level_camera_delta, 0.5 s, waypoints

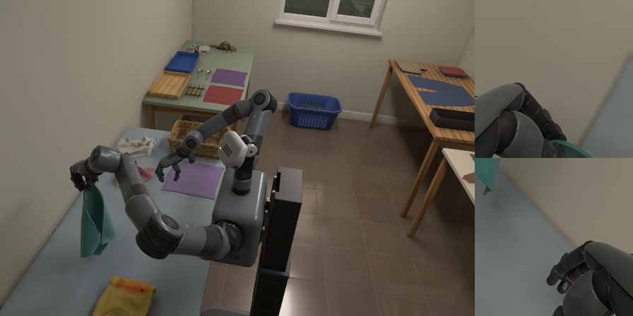R -214 1094 1375, 0 100 1, -99 0 -11, 42, tips 17 17 124, 26 76 125, 6 76 125, -15 76 121. L -441 878 1039, -11 99 7, 82 14 -55, 0, tips 14 -36 124, 24 -49 125, 6 -51 126, -13 -48 121. Base. Camera 2098, 5 57 82, 100 -9 0

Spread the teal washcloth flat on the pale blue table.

R500500500500500500499t500500500i500500500r500500500 L527495512501481503500t507468486i498519491m500512494r499499500
